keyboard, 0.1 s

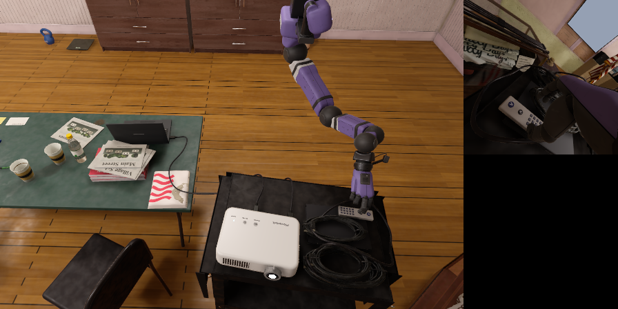R 498 972 633, 1 100 -10, -10 -10 -99, 55, tips 15 13 122, 24 82 123, 6 83 123, -8 31 79, -18 32 70. Base. Camera 2128, 1 74 67, 100 -1 0

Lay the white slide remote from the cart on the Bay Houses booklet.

> f8 s1 i2 e1
